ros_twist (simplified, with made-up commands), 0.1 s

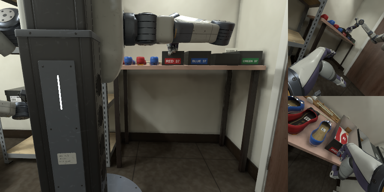R 528 -425 880, 0 0 -100, 97 -26 0, 20, tips 17 23 107, 17 71 107, 6 43 74, -10 40 66, -22 39 60. L 237 123 626, -29 -93 -24, -87 36 -34, 96, tips 15 12 123, 21 -106 124, 4 -106 125, -13 -107 122, -28 -104 102. Base. Camera -565 -167 854, 97 -8 -21, -8 -100 0

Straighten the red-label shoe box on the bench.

right_twist: {linear: {x: 0.000, y: 0.000, z: 0.000}, angular: {x: 0.00, y: 0.00, z: 0.00}}
right_gripper: {position: 0.020}
right_thumb: {thumb_x: 0.000, thumb_y: 0.000, thumb_z: 0.000}
right_index: {index_x: 0.000, index_y: 0.000, index_z: 0.000}
right_middle: {middle_x: 0.000, middle_y: 0.000, middle_z: 0.000}
right_ring: {ring_x: 0.000, ring_y: 0.000, ring_z: 0.000}
right_little: {little_x: 0.000, little_y: 0.000, little_z: 0.000}
left_twist: {linear: {x: 0.000, y: 0.000, z: 0.000}, angular: {x: 0.00, y: 0.00, z: 0.00}}
left_gripper: {position: 0.096}
left_thumb: {thumb_x: 0.000, thumb_y: 0.000, thumb_z: 0.000}
left_index: {index_x: 0.000, index_y: 0.000, index_z: 0.000}
left_middle: {middle_x: 0.000, middle_y: 0.000, middle_z: 0.000}
left_ring: {ring_x: 0.000, ring_y: 0.000, ring_z: 0.000}
left_little: {little_x: 0.000, little_y: 0.000, little_z: 0.000}
cmd_vel: {linear: {x: 0.018, y: -0.003}, angular: {z: 0.06}}
